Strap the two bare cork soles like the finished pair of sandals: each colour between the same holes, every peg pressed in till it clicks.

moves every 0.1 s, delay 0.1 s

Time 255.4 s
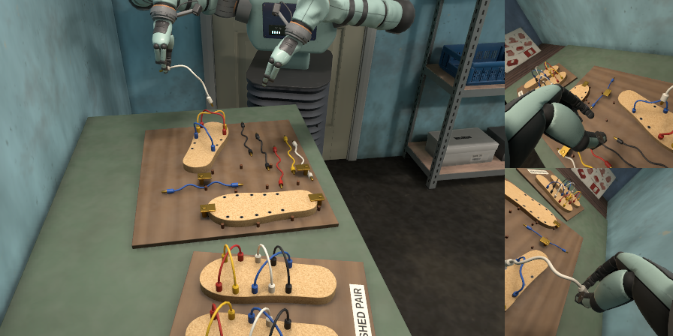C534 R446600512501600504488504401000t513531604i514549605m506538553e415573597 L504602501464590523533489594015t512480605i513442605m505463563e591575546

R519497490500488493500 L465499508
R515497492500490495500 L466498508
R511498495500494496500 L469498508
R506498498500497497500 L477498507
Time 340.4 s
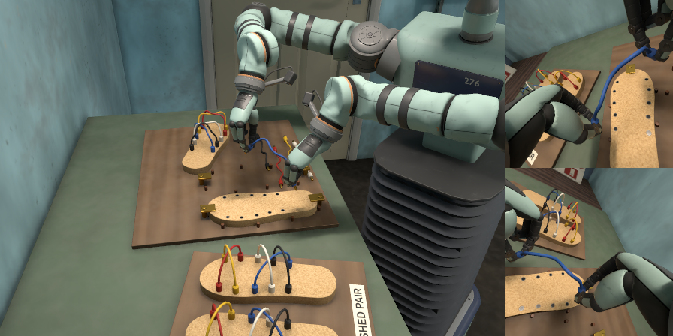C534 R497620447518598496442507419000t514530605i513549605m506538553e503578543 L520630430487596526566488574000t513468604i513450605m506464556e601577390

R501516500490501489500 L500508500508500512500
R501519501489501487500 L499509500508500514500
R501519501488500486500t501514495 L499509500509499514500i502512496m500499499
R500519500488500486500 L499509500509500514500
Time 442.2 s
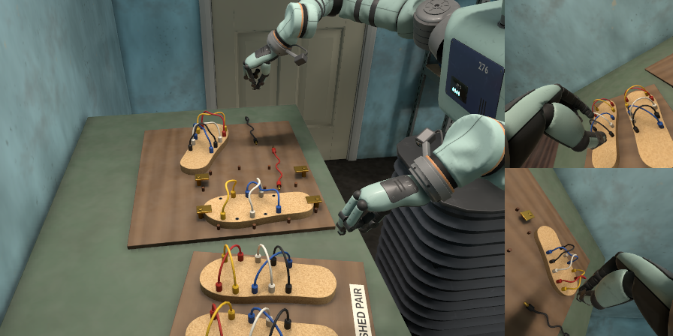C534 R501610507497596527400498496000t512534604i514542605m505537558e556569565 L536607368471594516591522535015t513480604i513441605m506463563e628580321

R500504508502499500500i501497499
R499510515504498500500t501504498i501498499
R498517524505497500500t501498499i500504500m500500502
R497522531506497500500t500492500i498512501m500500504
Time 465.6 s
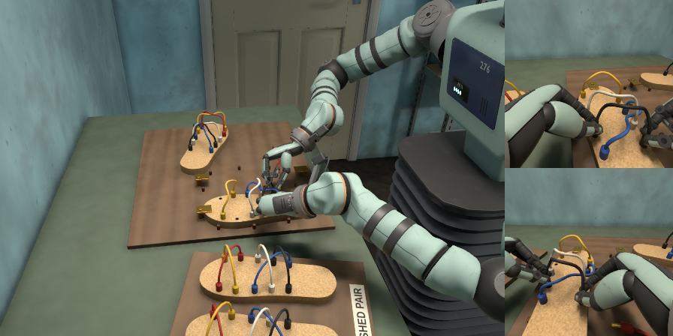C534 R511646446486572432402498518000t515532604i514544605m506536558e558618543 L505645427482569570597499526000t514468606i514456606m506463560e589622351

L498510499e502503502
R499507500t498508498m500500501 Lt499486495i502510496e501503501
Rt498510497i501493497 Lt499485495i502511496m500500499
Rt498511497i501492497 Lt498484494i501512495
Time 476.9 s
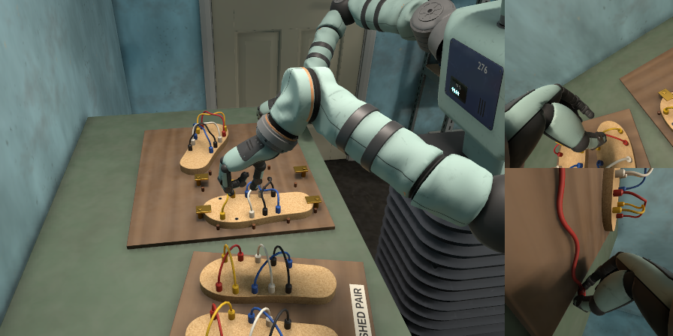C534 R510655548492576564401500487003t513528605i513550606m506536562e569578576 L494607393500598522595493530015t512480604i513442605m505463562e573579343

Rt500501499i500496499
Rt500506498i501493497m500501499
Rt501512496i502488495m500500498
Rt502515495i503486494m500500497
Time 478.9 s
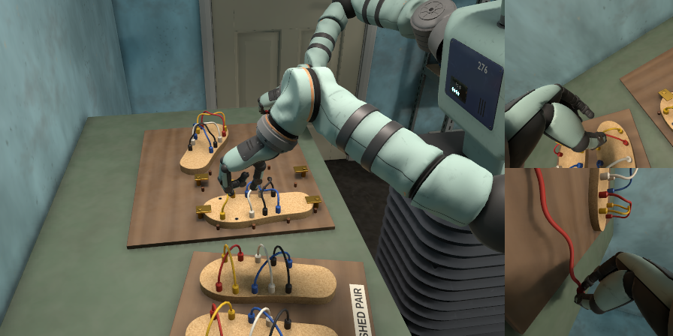C534 R510648548492576564401500487001t513529604i516548606m506537553e570574577 L494607393500598522595493530015t512480604i513442605m505463562e573579343

R501501500t503513496i500487495
R501504500t503511497i500489496
R501507499t503510497i500490496
R501510499t502509497i501491497
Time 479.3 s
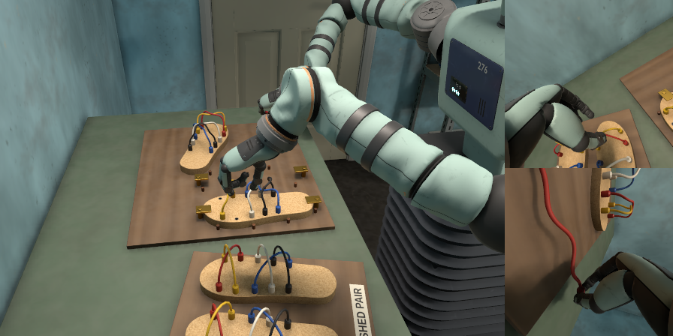C534 R510650548492576564401500487001t515529604i514548606m506537552e569575577 L494607393500598522595493530015t512480604i513442605m505463562e573579343

R501511500t501508497
R501509500t500506498i501494498
R501505499t500502499i500498499
R501502499t500499500i500501500
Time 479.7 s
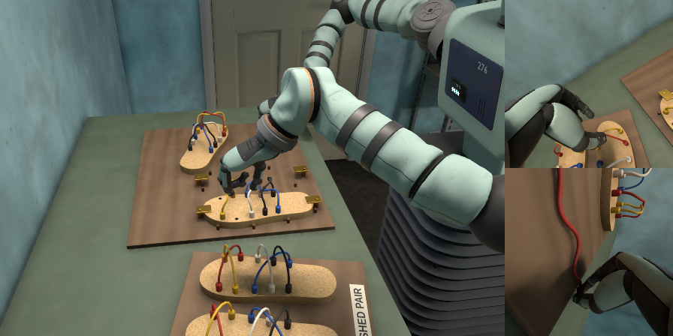C534 R510655548492576564401500487002t515529604i513548606m506537552e569578576 L494607393500598522595493530015t512480604i513442605m505463562e573579343

Rt500499500i500501500
Rt500498500i500502500
Rt500498500i500502500
Rt500496500i499503500
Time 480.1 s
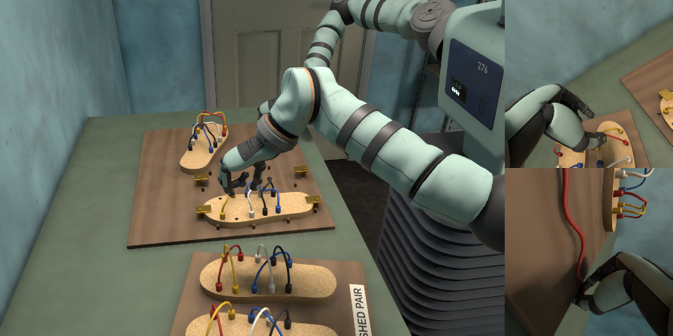C534 R510655548492576564401500487005t515526604i513551606m506537552e568578576 L494607393500598522595493530015t512480604i513442605m505463562e573579343

Rt500498500i500504500m500500502
Rt499499500i500503500
Rm500500504
Rt498500500m500498505
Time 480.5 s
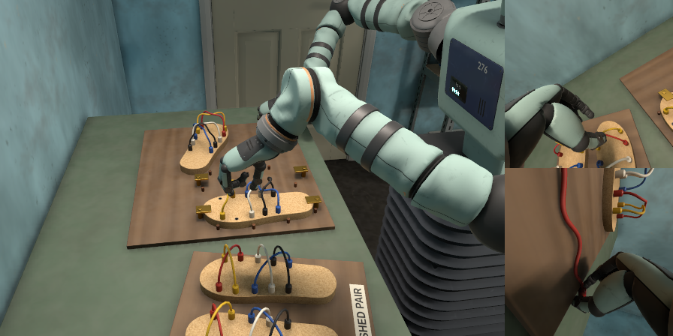C534 R510655548492576564401500487009t514524604i513554606m506537555e569578576 L494607393500598522595493530015t512480604i513442605m505463562e573579343

Rm500499506
hold
Rm499501503
hold
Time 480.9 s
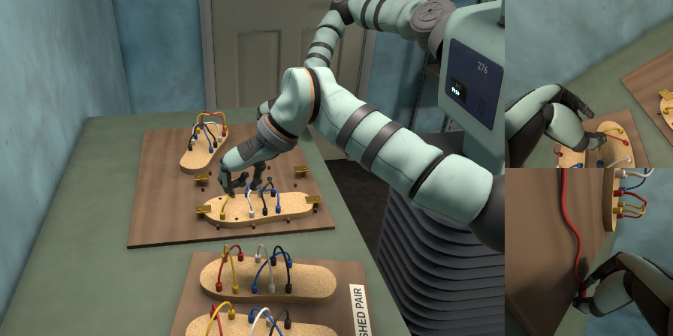C534 R510655548492576564401500487009t513524604i513555606m505536561e569578576 L494607393500598522595493530015t512480604i513442605m505463562e573579343

Rt500503500i500496500m500500502
Rt500505500i500494500
Ri500494500m500500501
Rt500504500i501493500
Rt500501500i501496500
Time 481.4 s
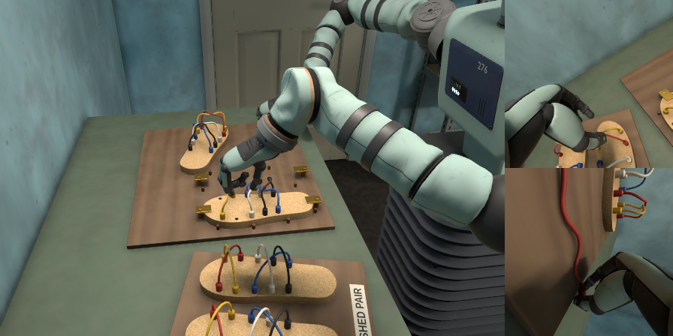C534 R510655548492576564401500487003t513528605i513550606m505536562e569578576 L494607393500598522595493530015t512480604i513442605m505463562e573579343

Rt500506498i501493497m500500499
Rt501511496i502488495m500500497
Rt501515495i502486494
Rm500500497
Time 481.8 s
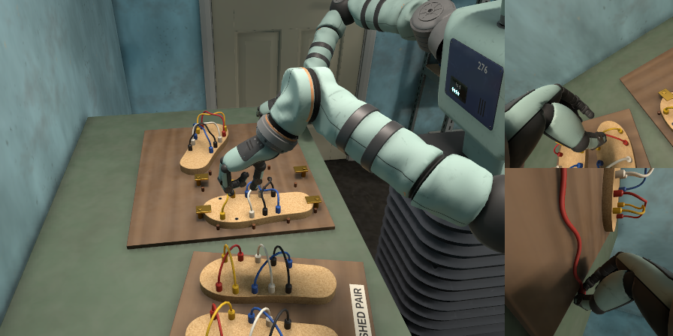C534 R510655548492576564401500487001t513528604i513548606m505536561e569578576 L494607393500598522595493530015t512480604i513442605m505463562e573579343

R501498499t501515495m500500497
Ri503486494
Rm500500497
hold
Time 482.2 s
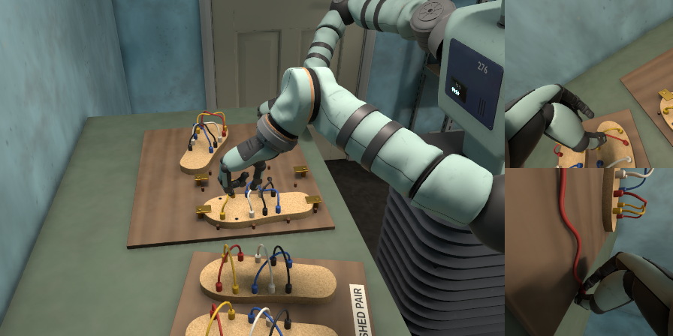C534 R510655548492576564401500487000t513529604i514547605m505537557e568578576 L494607393500598522595493530015t512480604i513442605m505463562e573579343

R501497500
R501494500t503514495m500500498
R501490499
R501487499
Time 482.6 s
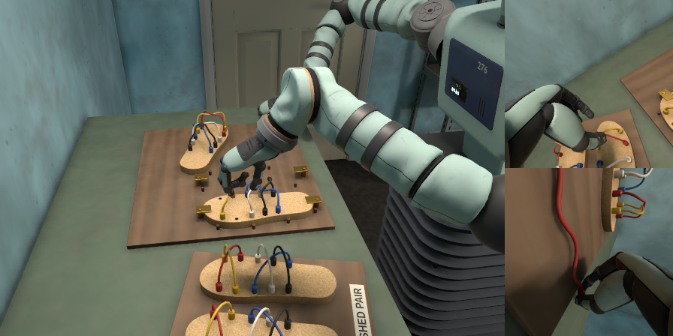C534 R510654548492576564401500487000t512529604i516547605m505537555e569577576 L494607393500598522595493530015t512480604i513442605m505463562e573579343

R501486500t504515495m500501498
R501487500
R501491500
R501495500
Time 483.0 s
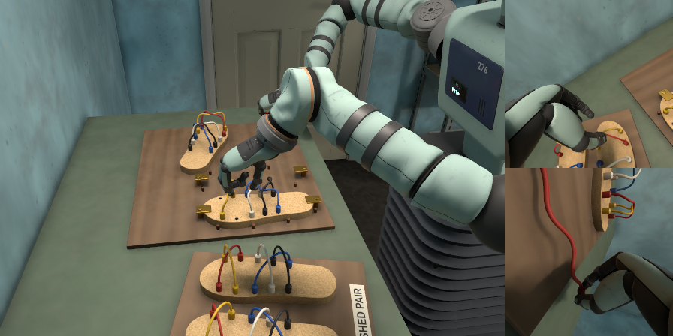C534 R510649548492576564401500487001t513529604i516547605m505538553e570575577 L494607393500598522595493530015t512480604i513442605m505463562e573579343

R501497500
hold
hold
R501497499
R501495499
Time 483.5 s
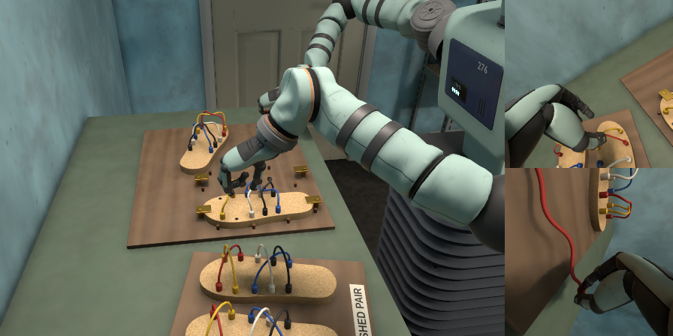C534 R510648548492576564401500487001t513529604i516547605m505538553e570574577 L494607393500598522595493530015t512480604i513442605m505463562e573579343

R501491498
R502486496t504515495
R502479493499500500500e499488499
R502472490498500500500
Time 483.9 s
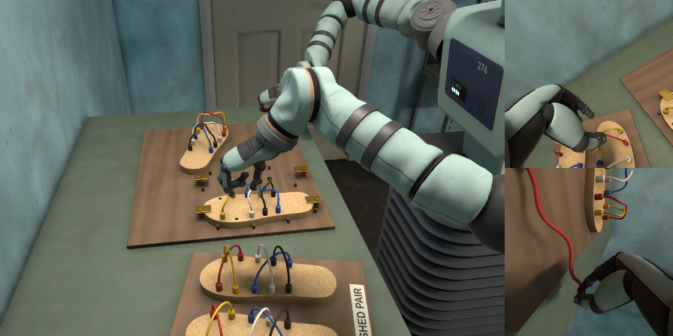C534 R510644546492576564401500487001t514529604i516547605m505538553e570571577 L494607393500598522595493530015t512480604i513442605m505463562e573579343

R502468486497499499500
R502466484496498499500
R501466482494497499500
R500469479493497499500
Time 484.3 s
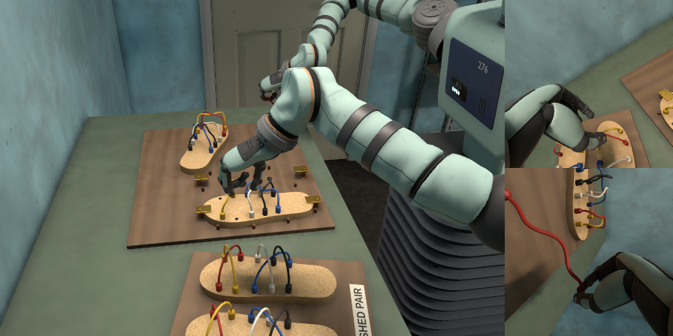C534 R510630540491580559401500485001t515529604i516547606m505538553e572564578 L494607393500598522595493530015t512480604i513442605m505463562e573579343

R498474476493497498500
R495479473492497498500
R492484470492496498500
R490487467492496498500
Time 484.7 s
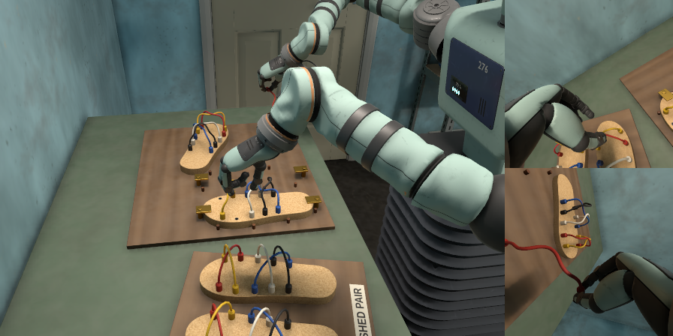C534 R508620528491587549402501480001t515529604i516547606m505538553e569562575 L494607393500598522595493530015t512480604i513442605m505463562e573579343

R489490465492497498500
R489492465492497498500
R488492465492496498500e480499482
R488491465492496498500e481499482
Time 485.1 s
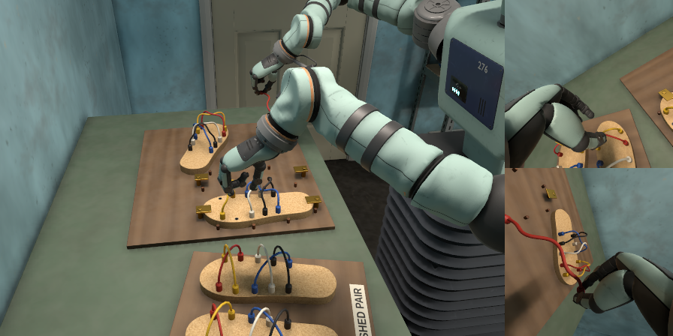C534 R503617513492592538403502474001t515529604i516547606m505538553e560562568 L494607393500598522595493530015t512480604i513442605m505463562e573579343

R488491465492497497500
R488492465492497497500t504515495i500486495
R488491465492496498500
R489492465492496498500
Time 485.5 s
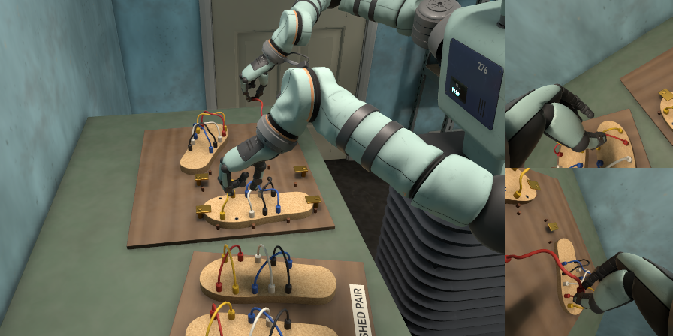C534 R497614496495596526405503469001t516529604i515548606m505538553e552563559 L494607392500598522595493530015t512480604i513442605m505463562e573579343

R489492466492497497500
R488492466492497497500t498513495i502486494
R488492465492496497500
R488492465492496497500
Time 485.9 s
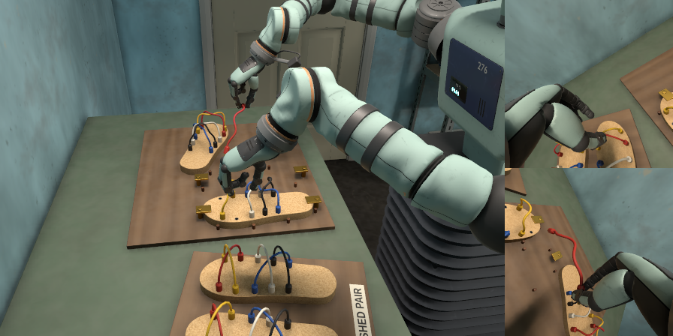C534 R492611482498599516407504465000t519530604i513548606m505538553e546564552 L494607392500598522595493530015t512480604i513442605m505463562e573579343

R488492465492497498500 L501498501
R489492465492497498500 L501498503
R488492466492497497500t497513495 L500498509
R488492467492497497500 L499498517
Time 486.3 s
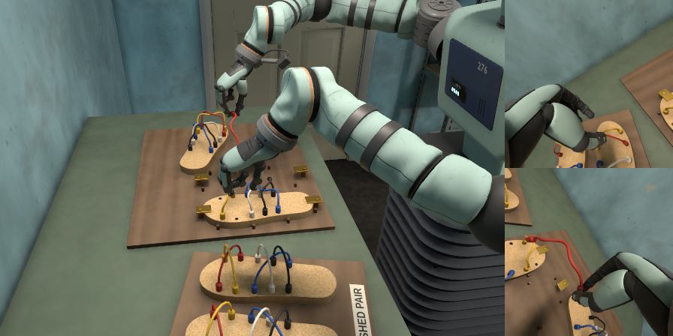C534 R486608464504600503409504459000t518530604i513548606m505538553e540567537 L494607393500598522595493530015t512480604i513442605m505463562e572579344

R489493469493497497500 L498498527
R490493472493497497500 L497499534
R492494477494498498500 L497498537
R495496483496498499500 L497498535
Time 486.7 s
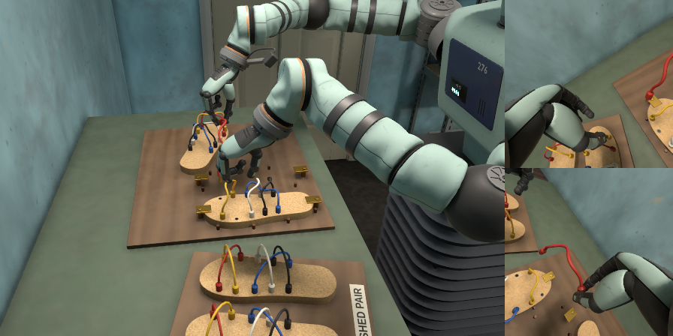C534 R481605449510599493411505454000t516530604i513548606m505538553e537568525 L493607406501598522595493530015t512480604i513442605m505463562e565579352

R498497490 L498498529
R500497495499500500500t498514495 L499498521
R500498499499500500500 L501498511
R501498500
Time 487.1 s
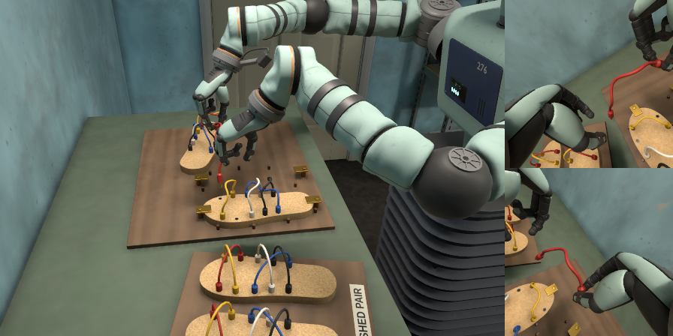C534 R479605445511599490412505453000t516530604i513548606m505538553e536569522 L491607417501598522595493530015t512480604i513442605m505463562e561578358

hold
L501499500
hold
R501499501
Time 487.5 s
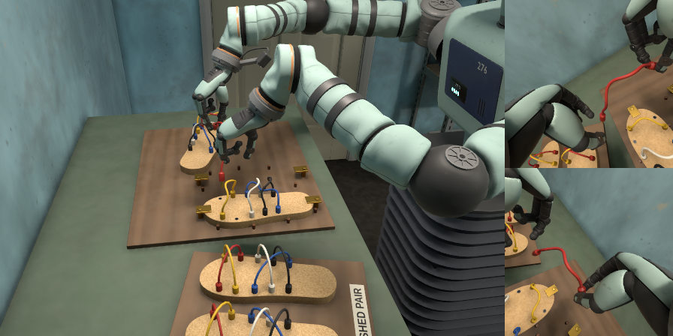C534 R479605445511599490412505452000t514530604i513548606m505538553e536569522 L491607417500598522595493530015t512480604i513442605m505463562e561578358

hold
hold
hold
Rt499513495i503485494
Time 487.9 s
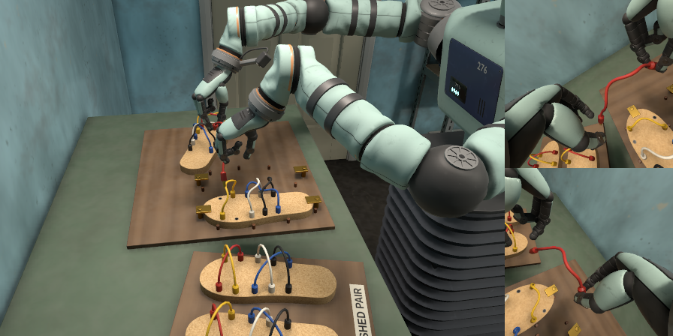C534 R479605445511599490412505452000t514530604i513548606m505538553e536569522 L491607417500598522595493530015t512480604i513442605m505463562e561578358

hold
hold
hold
hold
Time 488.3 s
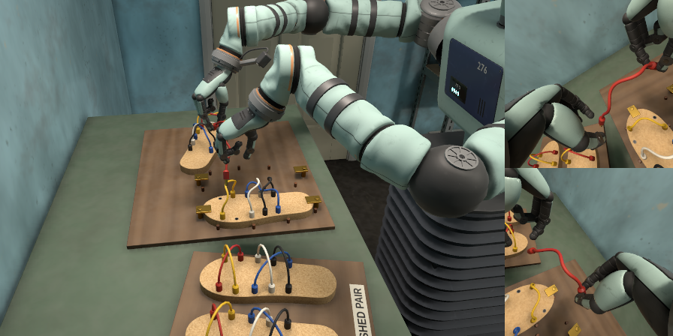C534 R479605445511599490412505452000t512530604i515548606m505538553e536569522 L491607417500598522595493530015t512480604i513442605m505463562e561578358

hold
hold
hold
hold
